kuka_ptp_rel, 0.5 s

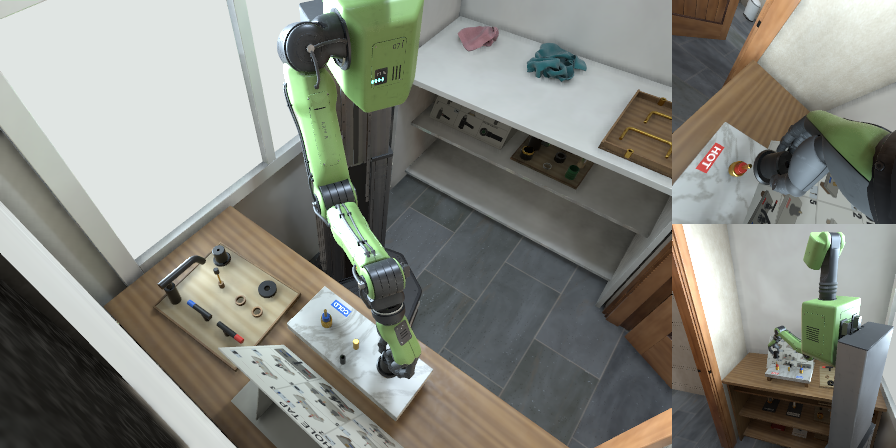R joints 27 0 83 -80 -26, 604 -176 226, -7 -27 -96, 92 35 -16, 31, tips 16 23 124, 24 69 126, 6 69 125, -11 43 56. Torso joints 932. Camera 915 -378 1160, -59 18 -79, 33 94 -3

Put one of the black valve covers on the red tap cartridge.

PTP_REL {A1 -3.62, A2 -1.71, A3 -3.87, A4 6.43, A5 -9.85}
GRIP(16.5)
SET_thumb({thumb_x -1.0, thumb_y -0.2, thumb_z -0.1})
